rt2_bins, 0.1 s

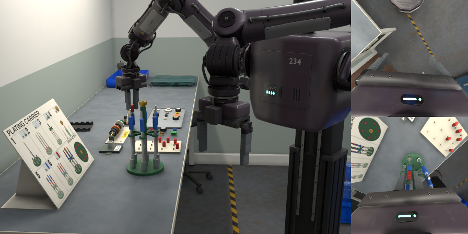R 236 -593 247, 0 -1 -100, -99 10 0, 21. L 506 77 315, 0 0 -100, 0 100 0, 110. Base. Camera 1198 642 659, -67 -69 -28, -72 70 -1

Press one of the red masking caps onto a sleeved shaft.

0 128 128 128 128 128 128 190 128 128 128 128 128 128 0 128 128 128
